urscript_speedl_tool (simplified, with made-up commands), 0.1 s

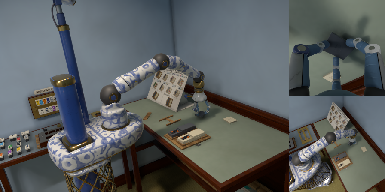R 287 717 1530, 0 100 0, 76 0 65, 48, tips 0 -29 145, 30 15 146, -30 15 146. Base. Camera 760, -4 34 94, 99 13 0

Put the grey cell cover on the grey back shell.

speedl(in_tool([-0.010, -0.093, -0.159, 0.01, -0.04, 0.09]), a=5)
rq_move(196)
set_thumb([0.000, 0.000, 0.000])
set_index([0.000, 0.000, 0.000])
set_middle([0.000, 0.000, 0.000])
set_base([0.000, 0.000, 0.00])
